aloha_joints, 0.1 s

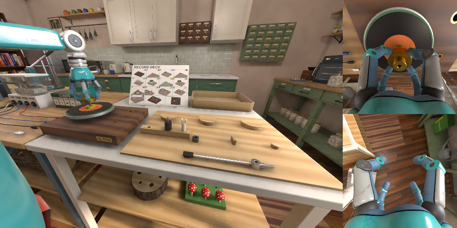R joints 64 91 -36 123 -96 92 -11, 440 -390 321, 47 -12 -87, -48 -87 -13, 76, tips 0 -45 123, 44 0 123, 0 44 123, -45 0 123. L joints -20 84 23 90 -94 92 -27, 289 662 131, 1 -1 -100, 95 -32 2, 46, tips 0 29 123, 29 0 123, 0 -31 123, -30 0 123. Torso joints 458. Base. Head 40 23. Camera 147 60 266, 70 59 -39, 65 -76 0
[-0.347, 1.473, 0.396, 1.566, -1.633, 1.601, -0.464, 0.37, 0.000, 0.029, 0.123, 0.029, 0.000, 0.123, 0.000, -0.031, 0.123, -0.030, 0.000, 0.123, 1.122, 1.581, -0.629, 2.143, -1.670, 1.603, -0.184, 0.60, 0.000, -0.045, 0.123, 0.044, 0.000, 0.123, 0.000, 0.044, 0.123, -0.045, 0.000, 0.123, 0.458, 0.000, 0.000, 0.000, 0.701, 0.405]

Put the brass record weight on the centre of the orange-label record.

[-0.346, 1.469, 0.389, 1.568, -1.637, 1.595, -0.462, 0.25, 0.000, 0.016, 0.118, 0.011, -0.001, 0.116, -0.002, -0.011, 0.116, -0.011, -0.001, 0.116, 1.121, 1.582, -0.629, 2.142, -1.670, 1.603, -0.184, 0.60, 0.000, -0.045, 0.123, 0.045, 0.000, 0.123, 0.000, 0.044, 0.123, -0.045, 0.000, 0.123, 0.458, 0.000, 0.000, 0.001, 0.700, 0.405]
